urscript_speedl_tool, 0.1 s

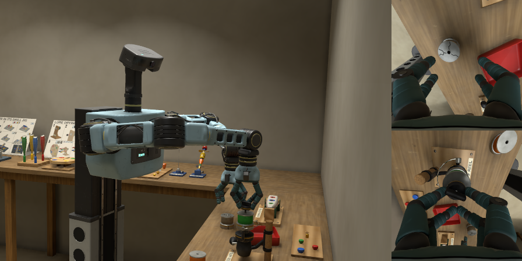R 183 415 1445, 0 100 0, -99 0 16, 25, tips 19 -22 131, 19 20 130, -19 6 126, -19 -6 126. L 158 498 1758, 0 100 -1, 86 -1 -50, 72, tips 18 44 131, 19 -44 131, -19 -44 131, -19 44 131. Base. Camera 614, 0 12 99, 100 -3 0

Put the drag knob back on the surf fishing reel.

speedl(in_tool([0.006, -0.022, 0.007, 0.03, -0.02, 1.06]), a=5) # right
rq_move(231) # right
set_thumb([0.000, 0.000, 0.000]) # right
set_index([0.000, 0.000, 0.000]) # right
set_middle([0.000, 0.000, 0.000]) # right
set_ring([0.000, 0.000, 0.000]) # right
speedl(in_tool([0.008, -0.011, 0.001, 0.03, 0.00, -0.04]), a=5) # left
rq_move(90) # left
set_thumb([0.000, 0.000, 0.000]) # left
set_index([0.000, 0.000, 0.000]) # left
set_middle([0.000, 0.000, 0.000]) # left
set_ring([0.000, 0.000, 0.000]) # left
set_base([0.000, 0.000, 0.00])
